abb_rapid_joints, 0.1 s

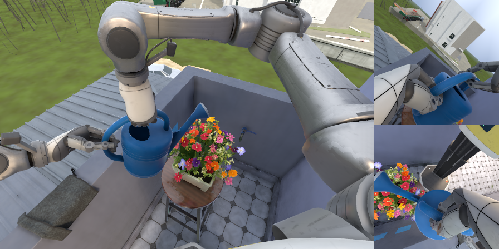R joints 90 39 -66 106 -84 93 88, 497 -12 1259, 62 1 -78, -78 6 -62, 0, tips 19 51 131, 25 58 136, 6 46 131, -11 51 129. L joints 16 56 -21 119 -81 45 -135, 453 103 1205, -32 -89 -33, -94 27 19, 0, tips 19 -50 132, 23 -59 135, 6 -48 132, -11 -54 131. Torso joints 900. Head -17 48. Camera 132 -21 1596, 64 -19 -75, -29 -96 0
T_ROB_R: MoveAbsJ [90.0,38.6,-66.4,105.6,-83.7,92.5,88.2], vmax, fine, tool0;
T_ROB_R: g_MoveTo 0.0;
T_ROB_R: Set_thumb [18.8,50.5,131.4];
T_ROB_R: Set_index [24.6,57.6,135.5];
T_ROB_R: Set_middle [5.6,46.5,131.5];
T_ROB_R: Set_ring [-10.7,51.4,129.3];
T_ROB_L: MoveAbsJ [15.8,56.1,-21.1,119.4,-80.7,44.9,-135.2], vmax, fine, tool0;
T_ROB_L: g_MoveTo 0.0;
T_ROB_L: Set_thumb [18.6,-49.8,132.0];
T_ROB_L: Set_index [23.4,-58.5,134.7];
T_ROB_L: Set_middle [5.5,-47.7,131.6];
T_ROB_L: Set_ring [-10.8,-53.7,130.7];
Set_torso [899.6];
Set_head [-16.7,48.0];

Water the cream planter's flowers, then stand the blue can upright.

T_ROB_R: MoveAbsJ [93.9,35.1,-69.0,102.8,-82.7,97.6,89.6], vmax, fine, tool0;
T_ROB_R: Set_thumb [13.8,67.7,123.3];
T_ROB_R: Set_index [19.6,33.6,122.5];
T_ROB_R: Set_middle [5.6,45.0,130.5];
T_ROB_R: Set_ring [-10.8,49.5,128.5];
T_ROB_L: MoveAbsJ [10.6,50.2,-19.6,117.2,-75.5,43.3,-144.4], vmax, fine, tool0;
T_ROB_L: Set_thumb [18.6,-49.8,131.0];
T_ROB_L: Set_index [23.4,-57.5,134.7];
T_ROB_L: Set_middle [5.5,-47.7,132.6];
T_ROB_L: Set_ring [-10.8,-53.7,131.7];
